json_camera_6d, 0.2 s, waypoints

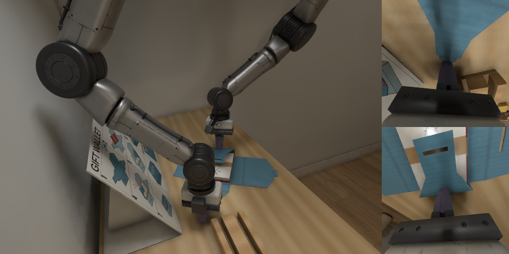R 107 65 832, 4 94 33, -96 -5 26, 0. L 35 236 602, 9 88 47, 96 5 -27, 0. Base. Camera 516, -9 -87 -49
{"right": {"position": [0.107, 0.065, 0.832], "rotation": [-0.264, 0.332, -0.906, -0.964, -0.048, 0.263], "gripper": 0.000}, "left": {"position": [0.035, 0.236, 0.602], "rotation": [0.260, -0.470, 0.843, 0.962, 0.049, -0.269], "gripper": 0.000}, "base": [0.000, 0.000, 0.000]}

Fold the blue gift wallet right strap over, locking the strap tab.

{"right": {"position": [0.108, 0.070, 0.835], "rotation": [-0.267, 0.332, -0.905, -0.963, -0.052, 0.265], "gripper": 0.000}, "left": {"position": [0.035, 0.227, 0.601], "rotation": [0.259, -0.475, 0.841, 0.962, 0.049, -0.269], "gripper": 0.000}, "base": [-0.001, 0.000, 0.000]}
